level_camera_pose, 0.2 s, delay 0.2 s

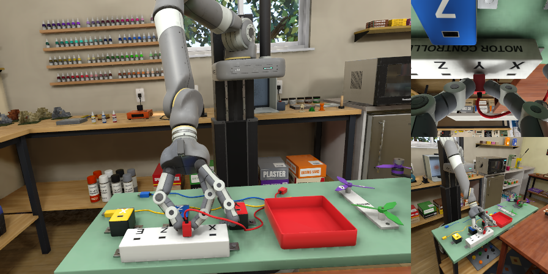R -55 282 467, 2 78 -62, 100 -4 -2, 11, tips 0 -18 175, 30 95 176, 0 16 177, -30 95 176. Base. Camera 354, -1 23 97, 100 6 0
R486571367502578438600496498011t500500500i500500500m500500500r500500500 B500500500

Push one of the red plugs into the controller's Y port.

R487573366502579438600496498000t500524488m500462479
